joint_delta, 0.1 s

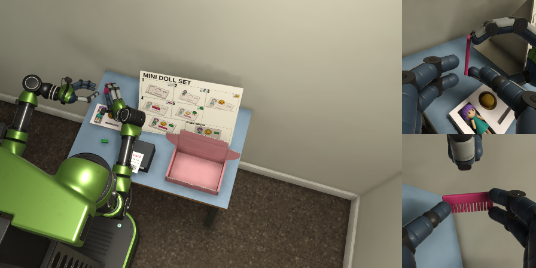R joints -6 0 101 38 -78 -26, 592 -11 922, 70 69 -17, 39 -17 91, 41, tips 0 -29 145, 12 30 146, -12 29 146. L joints 4 3 98 79 -95 33, 566 43 944, 60 -69 -40, -70 -70 17, 22, tips 0 20 146, 12 -19 147, -12 -19 146. Torso joints 626. Base. Camera -129 -522 2477, 38 5 -92, 27 -96 6

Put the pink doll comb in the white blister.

R500500500500500500485t500503499i500498500m500498500 L491507485498510493500t500499500i500501499m500499501 B500500500
